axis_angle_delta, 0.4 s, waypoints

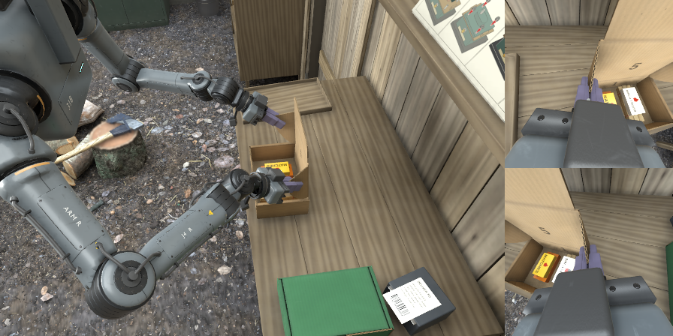R 596 -133 167, 79 32 -53, 39 -92 3, 6. L 596 125 167, 81 -26 -52, -32 -95 -1, 6. Base. Camera 445 -751 989, 4 65 -76, 99 -11 -5

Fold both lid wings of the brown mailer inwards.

right position: -1.0 2.4 -0.6; rotation: 0.10 -0.13 -0.99 28.1; gripper: 0.0
left position: -0.8 -1.8 -0.5; rotation: -0.09 -0.14 0.99 23.6; gripper: 0.0
